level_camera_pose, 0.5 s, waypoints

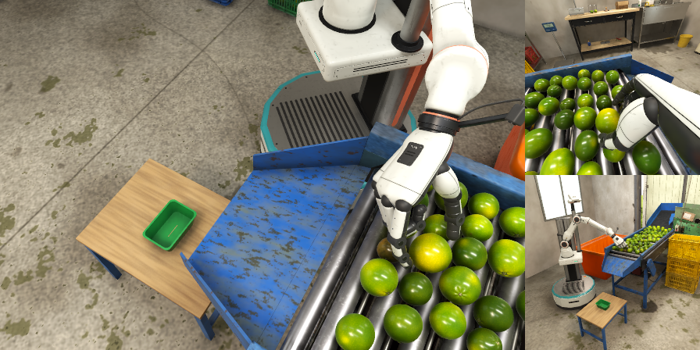R 287 634 278, 33 79 -51, -88 5 -48, 53, tips 21 15 177, 21 117 178, 9 62 106, -14 57 94, -30 55 85. Camera 1139, 0 83 55, 100 0 0
R572659320533579449412505452053t500500500i500500500m500500500r500500500l500500500

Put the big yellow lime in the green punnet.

R572659320533579449412505452042t500508500i500492500m500499500
